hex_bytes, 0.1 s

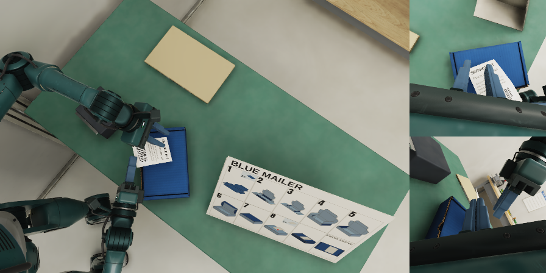R -203 911 132, 11 8 99, 34 -94 3, 0. L -120 899 195, 51 84 -18, -31 -1 -95, 26. Base. Camera 1058, 0 98 22, 100 0 0

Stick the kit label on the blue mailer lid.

76C8177E981078984EFF4800800800800800800C37800800800
